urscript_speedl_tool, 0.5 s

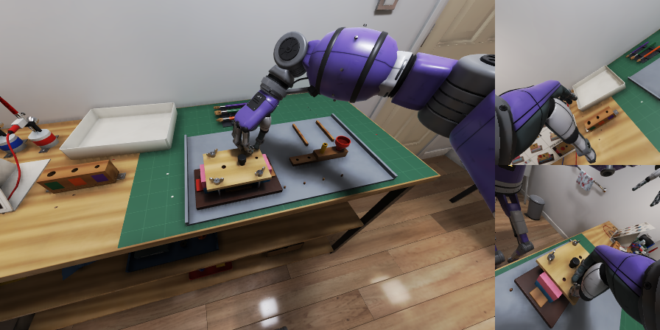R 15 318 351, 0 100 0, -85 0 -52, 9, tips 15 35 124, 21 58 125, 4 61 126, -13 57 122. L -433 92 201, 0 100 0, 24 0 -97, 96, tips 15 12 123, 21 -106 124, 4 -106 125, -13 -107 122. Base. Head -14 48. Camera 420, 0 74 67, 100 0 0

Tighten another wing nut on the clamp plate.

speedl(in_tool([-0.002, 0.012, 0.001, 0.00, 0.00, 0.89]), a=5) # right
rq_move(255) # right
set_thumb([0.000, 0.010, 0.000]) # right
set_index([0.000, -0.012, 0.000]) # right
set_middle([0.000, -0.002, -0.001]) # right
set_ring([0.001, -0.003, 0.000]) # right
speedl(in_tool([0.000, 0.000, 0.000, 0.00, 0.00, 0.00]), a=5) # left
rq_move(0) # left
set_thumb([0.000, 0.000, 0.000]) # left
set_index([0.000, 0.000, 0.000]) # left
set_middle([0.000, 0.000, 0.000]) # left
set_ring([0.000, 0.000, 0.000]) # left
set_base([0.000, 0.000, 0.000])
set_head([0.00, 0.00])
